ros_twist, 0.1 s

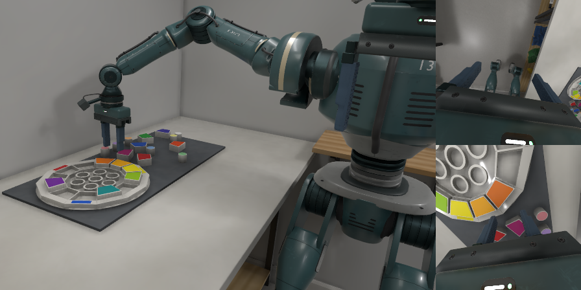R 184 -706 855, 0 2 -100, -4 -100 -2, 50. L 478 51 1126, 0 0 -100, 0 -100 0, 110. Base. Camera 874 62 1215, -82 -48 -32, -52 85 7

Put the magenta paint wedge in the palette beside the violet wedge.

right_twist: {linear: {x: -0.146, y: -0.021, z: -0.016}, angular: {x: 0.00, y: -0.06, z: 1.37}}
right_gripper: {position: 0.050}
left_twist: {linear: {x: 0.000, y: 0.000, z: 0.000}, angular: {x: 0.00, y: 0.00, z: 0.00}}
left_gripper: {position: 0.110}
cmd_vel: {linear: {x: 0.000, y: 0.000}, angular: {z: 0.00}}
